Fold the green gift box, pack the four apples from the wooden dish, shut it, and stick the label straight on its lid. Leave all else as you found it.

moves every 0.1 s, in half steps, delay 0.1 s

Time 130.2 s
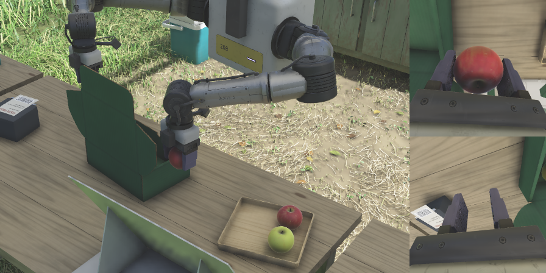C532 R420718668500600500569500427036e412678749 L488730586500600500567500425062e569669584

L413506565500496500500e408500525
L411506559e406504530
L420506550e418504532
L435506541
L463502524
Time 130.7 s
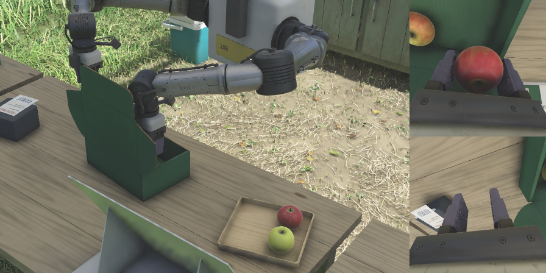C532 R420718668500600500569500427036e412678749 L466732602500600500569500428062e546669591

L485500507
hold
hold
L500530500500500500490
L498562501
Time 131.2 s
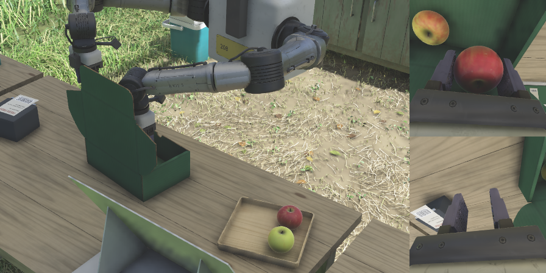C532 R420718668500600500569500427036e412678749 L462732605500600500569500428062e541669593

L501586502
L500586500e487542500
L502576499e489534501
L500558500e494526501
L500538500
